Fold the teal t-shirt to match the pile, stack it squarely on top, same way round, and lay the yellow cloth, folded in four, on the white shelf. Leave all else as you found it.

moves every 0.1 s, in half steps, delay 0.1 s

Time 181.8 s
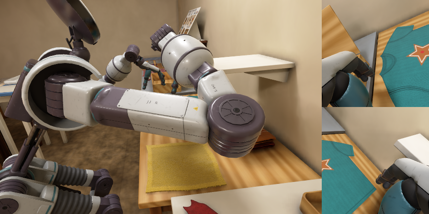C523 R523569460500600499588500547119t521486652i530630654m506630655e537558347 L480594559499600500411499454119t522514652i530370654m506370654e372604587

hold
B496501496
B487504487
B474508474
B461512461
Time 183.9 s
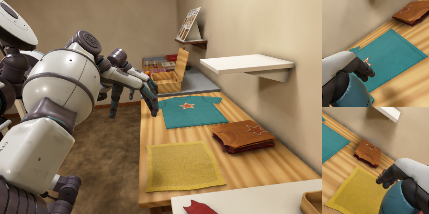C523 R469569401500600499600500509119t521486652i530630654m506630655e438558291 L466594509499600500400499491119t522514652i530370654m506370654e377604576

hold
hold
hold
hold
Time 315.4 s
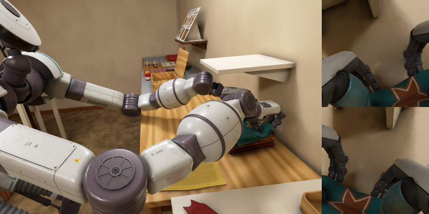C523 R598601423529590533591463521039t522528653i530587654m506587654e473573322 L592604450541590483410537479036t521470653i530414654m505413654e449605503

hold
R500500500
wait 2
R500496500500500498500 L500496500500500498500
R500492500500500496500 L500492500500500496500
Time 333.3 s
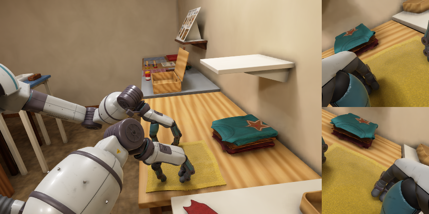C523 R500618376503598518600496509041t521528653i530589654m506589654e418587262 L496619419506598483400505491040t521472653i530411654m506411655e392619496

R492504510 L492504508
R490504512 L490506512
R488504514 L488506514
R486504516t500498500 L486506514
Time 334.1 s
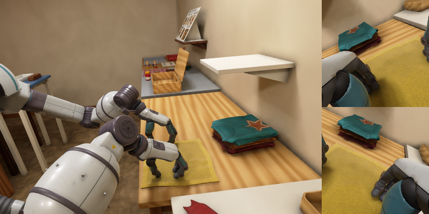C523 R494618381503598518600496509041t521527653i530589654m506589654e419589264 L491620423507598483401505492041t523472653i530411654m506411654e387620501

R484502518 L484508520t498502500m500499500
R484502520t500498500 L482508520500500502500t499497500i500502500m500500501
R482502520 L482508520t499494499i500504499m500502500
R482502518 L482508518t499494499i500504499
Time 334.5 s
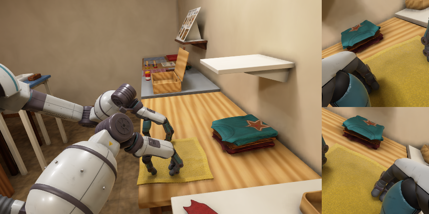C523 R491618385503598518600496509042t522527653i530589654m506589654e420590266 L488620427506598483400505491038t523470653i530412654m506410654e384620504

R484502518 L482508518
R486502518 L484508520t499501500
R484502518t500499500 L484508520t499503501i500499501
R484502518 L484508518t499504501m500500501
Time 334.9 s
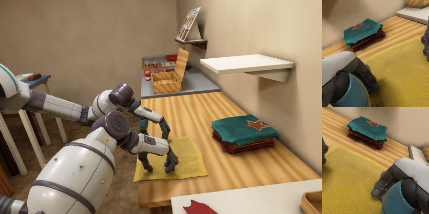C523 R488618388503598518600495509042t522526653i530589654m506589654e421591269 L484620430506598483400505491031t523465652i530415653m506412653e380620508

R486502516t500500501 L484508516t499504501
R486502514 L484508516m500501501
R488502514 L486510516
R488502514 L488510514
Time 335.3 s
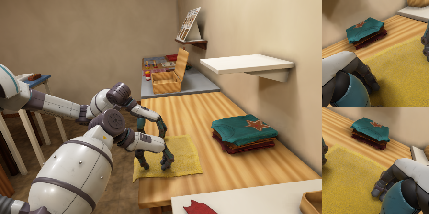C523 R484618392503598518600495509041t521527654i530589654m506589654e422592271 L481620434506598483400505491033t523467652i530414654m506412654e376620511

R490504514 L488508514
R492504512t500500499 L490508512
R494502508 L492508510
hold
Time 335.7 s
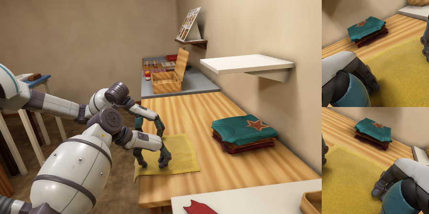C523 R482618394503598518600495509041t521528653i530589654m506589654e422593273 L478620436506598483400505492034t523468652i530414654m506413654e373620513

Rt500499500 Lt499503501
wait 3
Lt499502500
hold
R500494500 L500502500500500500500
R500486500500500498500 L500494500500500498500
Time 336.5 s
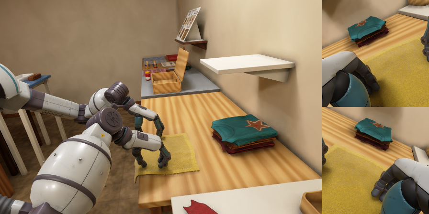C523 R481618394503598518600496509041t521527653i530589654m506589654e422593273 L478620437506598483400505492034t523468653i530414654m506413654e373619514

R500480500500500496500 L498486502500498496500
R498478500500500494500 L498478502500498496500
R498476500500500494500 L498474502500500496500t499503500i500498500m500499500
R498478498500500496500 L498478500500500496500i500497500m500498500
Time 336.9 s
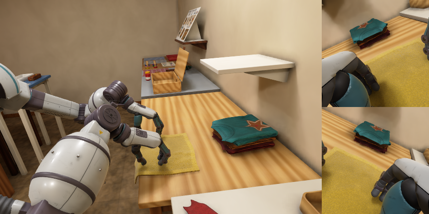C523 R481614394505598518599493509041t521527653i530589654m506589654e423592273 L478617437508598484401507491035t522470653i530414654m506413654e373619514

R500486498 L500488500500500496500e500478518
R500496500500500498500 Le500464530
L500498502e502458532
R500498500t500497500i500503500m500503500 L498498500t500503500i500498500m500497500e502468524
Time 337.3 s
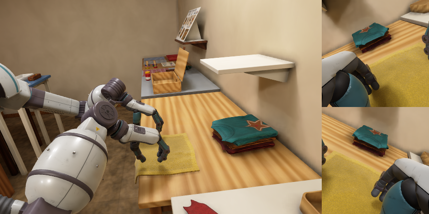C523 R481611394508598518599491509041t521527653i530589654m506589654e423591272 L478614437511598484401510491040t521472653i530411654m506411654e373614517

R500488498500500498500t500494500i500506500m500506500 L498488500500500498500t500506500i500494500m500494500e498488510
R498484498502500496500t500491500i500509500m500509500 L498484502500500496500t500509500i500491500m500491500e496506498
R496484498502500494500t500491500i500509500m500509500 L496484502500500494500t500510500i500491500m500491500
R494488498500500490500 L494488502500500492500i500494500
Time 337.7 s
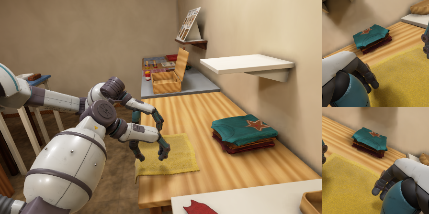C523 R481609394510598518599489509052t521522653i530594654m506594654e423591272 L478612437512598484401511491051t521477653i530406655m506406655e373611520

R490490496500500484500 L490492502500500486500
R484494494502500482500e486502480 L484496504502500480500
R478496494502500480500e484504478 L478498504502500478500
R474496492502500476500 L472498502502500478500
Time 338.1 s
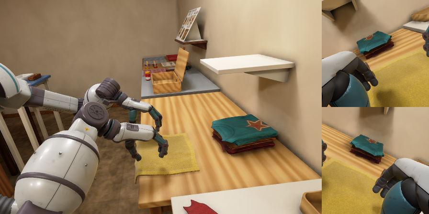C523 R480607393518597519598480509064t521516653i530600654m506600654e421591269 L476610438520597484402519491064t521484653i530400655m506400655e368612522

R468498492502500476500 L468498504502500476500
R464498490502500478500 L464498504502500476500
R462500490502500476500 L460500504502500476500
R460500490500500476500e476516480 L456500504502500476500
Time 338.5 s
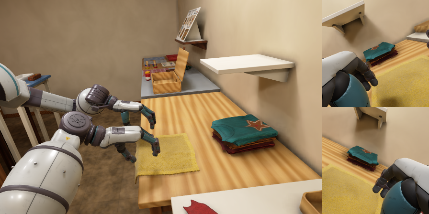C523 R474606391536591521592462508064t521516653i530600654m506600654e416594265 L470609439539591486408538491064t521484653i530400655m506400655e356615526

R458500490500500476500e476516480 L456500504502498476500
R456500490502500476500e474520482 L456502502502498476500
R458504492502500476500e474524484 L458504502504500476500e432508512
R462504492502500476500e474524488 L462504502504500476500e432508508
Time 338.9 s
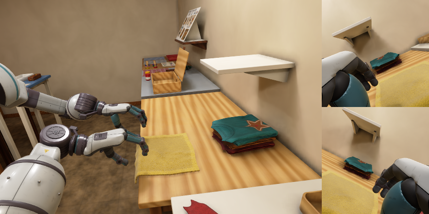C523 R466605389550584522585447508064t521516653i530600654m506600654e411598260 L462608439553584487415552491064t521484653i530400655m506400655e341617530

R466504496502500476500e472526490 L466506500502500476500e430516498
R468508498502500474500e472528492 L468510498502500474500e428524488
R468516498502500474500 L470514498502500474500
R468524498502500474500 L470522498502498474500
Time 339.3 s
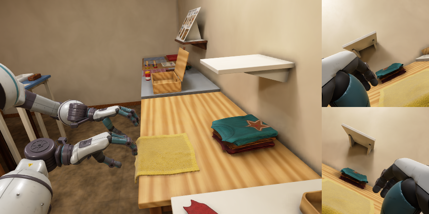C523 R458605388567571524572431506064t521516653i530600654m506600654e405604258 L454608439569571489428569493064t521484653i530400655m506400655e326620530

R470528498502500472500 L470528498502498472500
R474532496500500472500 L472532498502500472500
R478534498500500474500e470524494 L478532498504500474500e412550438
R484532498502500476500e478520498 L486532498504498476500e422550428
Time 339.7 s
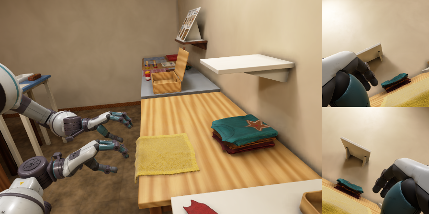C523 R452610387579556525556417505064t521516653i530600654m506600654e397611256 L448613439582556489443582494064t521484653i530400655m506400655e307629522

R492530500502500478500e480518500 L492532500502498478500e432550422
R496526500502500482500e486516502 L496528502500500480500e442548422
R498524500502500484500 L500524502500500484500
R500520500500500486500 L502522500502500486500
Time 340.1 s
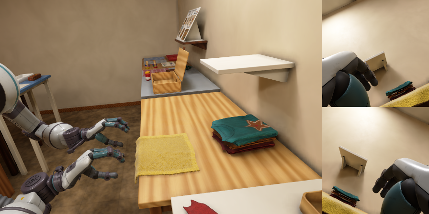C523 R450615387588541525542409504064t521516653i530600654m506600654e392615256 L446618439591541491458591496064t521484653i530400655m506400655e292639506

R502518500500500488500 L502518500502498488500
R502518500502500490500 L500520500500498488500
R502518500500500490500 L502518502500500490500e488514466
R502516500500500490500 L504516500502500490500e498506488
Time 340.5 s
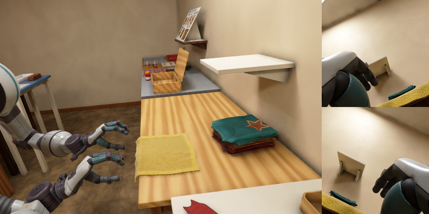C523 R450619387591532525533406503064t521516653i530600654m506600654e391617257 L446622439594532492467594496064t521484653i530400655m506400655e285646493

R504514502500500490500 L506514500502500492500e508500504
R504512502 L504512500500500494500e510496512
R502506500500500496500 L502504500500500496500e506496510
Le502498504
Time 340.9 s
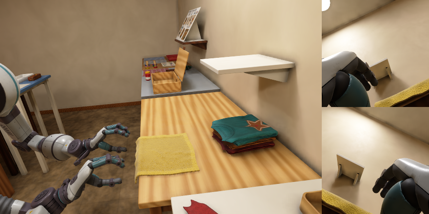C523 R451622387593526525527404503064t521516653i530600654m506600654e390619257 L447625439596527492473596497064t521484653i530400655m506400655e286646493

L500500500
hold
R502500502
R504502504 L504500500
R508504504 L508500500
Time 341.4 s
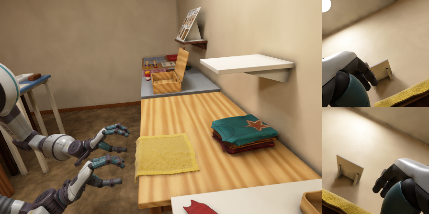C523 R451622387593525525526403503064t521516653i530600654m506600654e390619258 L447625439596526492474596497064t521484653i530400655m506400655e286646493

R510504504 L510500500
R510502506 L508500500
R510502506502500502500 L508500500500502498500
R510504506 L508500500
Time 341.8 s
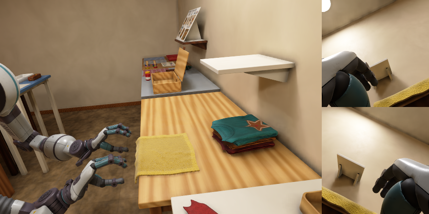C523 R453622388593525525526403503064t521516653i530600654m506600654e391619259 L449625439596526492474596497064t521484653i530400655m506400655e288647493

R510504504 L510500502
R510502504 L510500502
R510502504 L510500500
R510502504 L510500500
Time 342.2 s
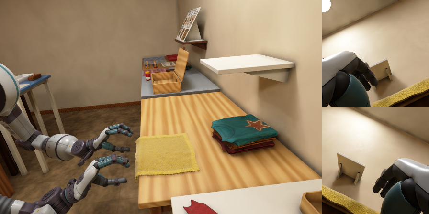C523 R455623389593526526526404502064t521516653i530600654m506600654e391620260 L451625439596525491474597498064t521484653i530400655m506400655e290647494

R510502504e510496504 L510500500
R512502502 L510500502
R512500502 L510500502
R510500502 L510500500
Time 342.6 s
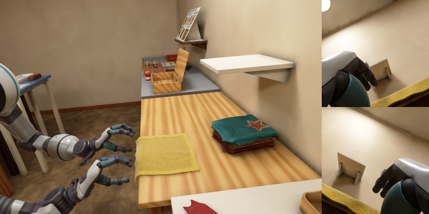C523 R458623390593526526526404502064t521516653i530600654m506600654e393619261 L453625439596525491474597498064t521484653i530400655m506400655e292648493

R510500502 L510500500
R512500500 L512500500
R512500500 L512500502
R512500500 L510500502
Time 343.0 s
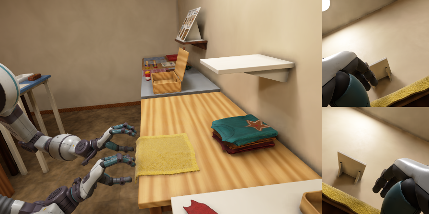C523 R460623390593526526526404502064t521516653i530600654m506600654e394619261 L455625439596525491474597498064t521484653i530400655m506400655e294649493

R512500502 L510500502
R512500502 L512500500e508506492
R510500500 L512500500e508506492
R510500500 L510500502e508506494
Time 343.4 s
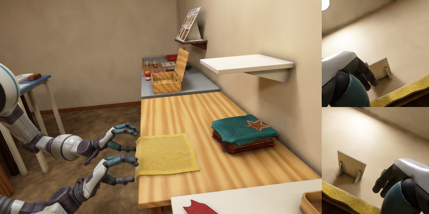C523 R462623391593526526526404502064t521516653i530600654m506600654e395619262 L457625439596525491474597498064t521484653i530400655m506400655e296650492

R512500500 L510500502
R512500502 L512500500
R512500502 L512500500
R510500500e508492502 L512500500
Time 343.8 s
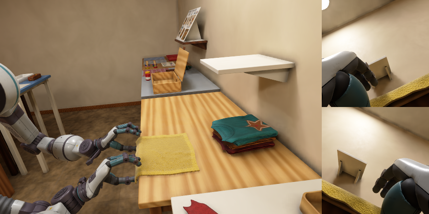C523 R465623391593526526526404502064t521516653i530600654m506600654e395619262 L460625440596525491474597498064t521484653i530400655m506400655e298651491

R510500500 L510500502
R510500500 L510500502
R510502502 L512500500
R512500502 L512500500
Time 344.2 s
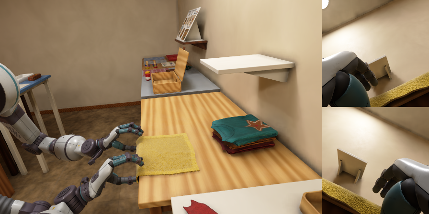C523 R467623391593526526526404502064t521516653i530600654m506600654e397618263 L462625440596525491474597498064t521484653i530400655m506400655e300651491

R510500500 L510500502
R506500500
R500498500
R498496500 L496498500
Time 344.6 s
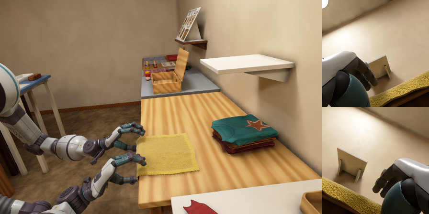C523 R470624391593526526526404502064t521516653i530600654m506600654e397618263 L465625440596525491474597498064t521484653i530400655m506400655e302652490

R496494500 L496496500
R494490500 L496494498
R494490498 L494492498
R496490498 L494492500
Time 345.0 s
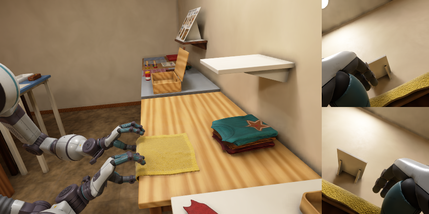C523 R469622391593526526526404502064t521516653i530600654m506600654e397617263 L464624440596525491474597498064t521484653i530400655m506400655e302652490

R496488500 L496492500
R496488500 L498492500
R498490500 L498490500
R500490500e506492498 L498490500
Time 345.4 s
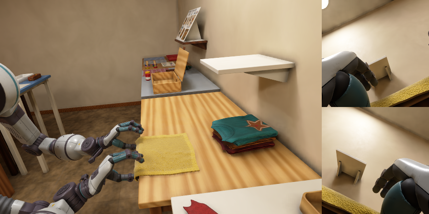C523 R468620391593526526526404502064t521516653i530600654m506600654e397617262 L463622440596525491474597498064t521484653i530400655m506400655e301652489

R498488500e508492498 L498490500
R498488500 L498488500
R498490500 L498488500
R500490500 L498488500
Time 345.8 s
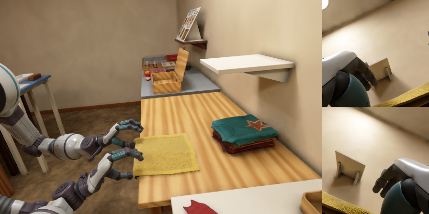C523 R467617391593526526526404502064t521516653i530600654m506600654e398616262 L463620440596525491474597498064t521484653i530400655m506400655e300653488

R500492500 L500492500
hold
hold
hold
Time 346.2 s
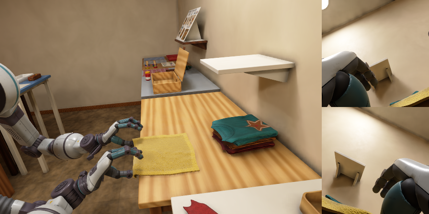C523 R467616391593526526526404502064t521516653i530600654m506600654e398615261 L463618440596525491474597498064t521484653i530400655m506400655e300653487

hold
R500502500t500502500i500498500m500498500 L500502500t500497500i500502500m500502500
Rt500505500m500499500 Lt500495500m500501500
R498504500t501513499i500493499m500497499 L498504500t501488499i500507499m500504499
Rt500503500i500498500m500497500 Lt500498500i500502500m500503500
R498504500t500502500i500496500m500495500 L498504500t500497500i500504500m500505500
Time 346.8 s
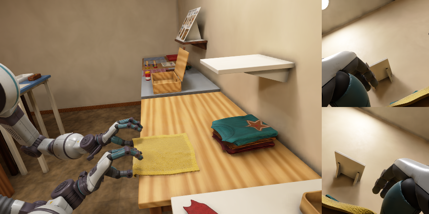C523 R467616391593526526526404502057t521521653i530597654m506599654e398616262 L462619440596525491474597498057t521479653i530403654m506401654e300653487

Rt500501501i500496501 Lt500499501i500504501m500504501
R498504500t500503500m500495500 L498504500m500505500
Rt500503500i500495500m500495500 L498504500t500497500i500505500m500505500
R498504500t500504500i500495500m500495500 Lt500496500i500505500m500505500
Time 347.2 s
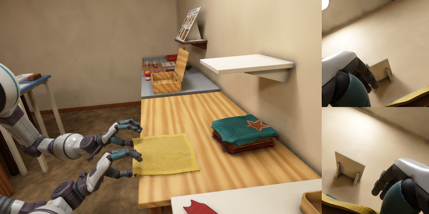C523 R467617391593526526526404502047t522525653i530592655m506593654e397616262 L462619440596525491474597498047t522476653i530409655m506408655e300653487

R500504500i500494500m500495500 L500504498i500506500m500505500
R500504500t500504500i500495500m500495500 Lt500497500i500505500m500505500
R498502500t500504500i500495500m500495500 L498504500t499496500i500505500m500505500
R498504500t500504500i500496500m500495500 Li500504500m500505500
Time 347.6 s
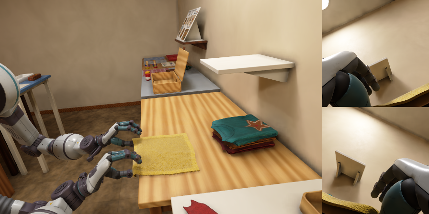C523 R467618391593526526526404502036t522529653i530585655m506586654e397616262 L462620440596525491474597498037t522472653i530415655m506414655e300652488

Rt500504500i500496500m500495500 L498502500t500496500i500504500m500505500
R500504500t499504500i500496500m500495500 L500502500t500496500i500504500m500505500
Rt499505500i500495500m500495500 L500504500t500496500i500505500m500505500
R498502500t500505500i500496500m500495500 L498504500t500496500m500504500
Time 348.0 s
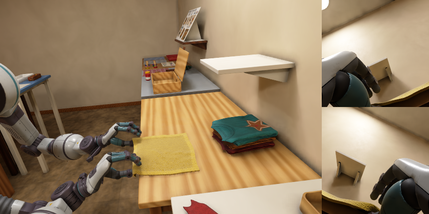C523 R466618391593526526526404502026t522534653i530580655m506580654e397617262 L461621440596525491474597498027t521467653i529420655m506420655e299652488

R498502498t500505500i500495500m500495500 Lt500496500i500505500m500504500
R498504498t500505500i500496500m500496500 L498502500t500495500m500504500
R498504500t500505500i500495500m500496500 L500504500t500495500i500505500m500505500
Rt500505500i500496500m500496500 L500504500t500495500i500504500m500504500
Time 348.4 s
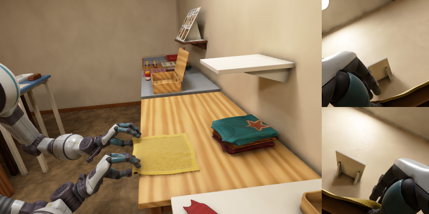C523 R466619391593526526526404502016t522539653i530575655m506575654e396617262 L461621440596525491474597498018t522463653i529425655m506425655e299652489

R500502500t500505500i500495500m500495500 L498502500t500495500i500505500m500505500
R498504500t500505500i500494500m500495500 L498502500t500495500i500506500m500505500
Rt500506500i500494500m500495500 L498504500t500495500i500507500m500505500
R500502500t500506500i500493500m500495500 Lt500495500i500507500m500505500
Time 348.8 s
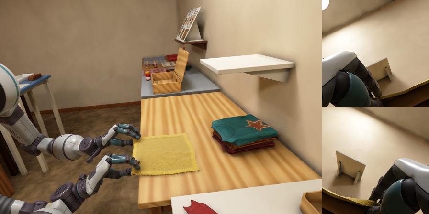C523 R466620391593526526526404502004t522544654i530569655m506569655e396617262 L461622440596525491474597498004t522456653i529432655m506431655e299652489

Rt500507499i500492499m500495500 Lt500495500i500507499m500506500
Rt500503499i500493499m500494500 Lt500494500m500506500
Rt500509498i500493498m500498499 Lt500494498i500506498m500502499
Rt501519494i499487495m500496497 Lt501483495i500512496m500505497
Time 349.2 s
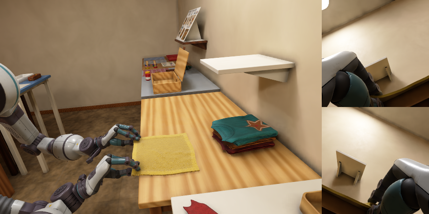C523 R466620391593526526526404502001t522543655i530566656m506564655e396617262 L461622440596525491474597498000t522456655i530435656m506437656e299651490

Rt502529491i498482493m501494496 Lt502473490i499518493m500509495
Rt502529489i498480492m501493496 Lt502469488i499520491m500510495
Rt501521493i499485494m500495498 Li498520492
Rt501517494i501487495m500496498
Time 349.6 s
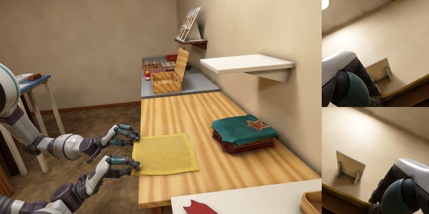C523 R466620391593526526526404502000t521546655i528567656m506564654e396617262 L461622440596525491474597498000t520455654i527436655m505439654e299651490

hold
Rt501517495 Lm502506497
hold
R502496500500500502500 L504496502500500504500
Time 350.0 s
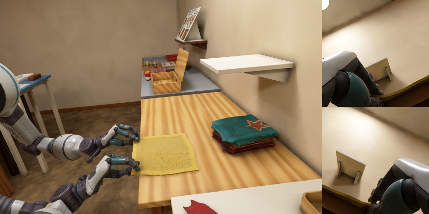C523 R466620391593526526526404502000t522546654i530567656m506564654e396617262 L461622440596525491474597498000t523455654i532437655m506440653e299651490

R504488500500500508500 L506488502500500508500
R508480500500500512500i499486495e512482494 L506480502498500510500
R510476500498500512500t501520494i499484495m500495498 L506476502498500512500t501470489e512500504
R510474500498500514500t501522493i498483494 L508470500498500514500e534478556
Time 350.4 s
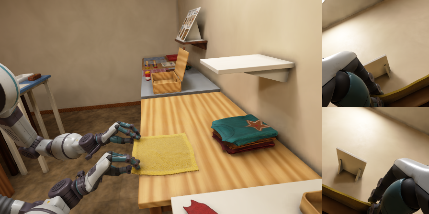C523 R466618391592531526531405502000t522546655i531567656m506564655e397616261 L461620440595530491470595497000t523455654i532437655m507440654e298654485

R508474500498500518500t500517494i498486495m500496498 L510472498498500516500t501474491i497517493m500505497
R508468502498500518500t500518494 L510472500500500520500t500476491i497516493
R508470502498500518500m501496498 L508472502500500520500t501473490i497518493
R510470500498500518500 L508472502498500520500t501471489i496520492m500506497
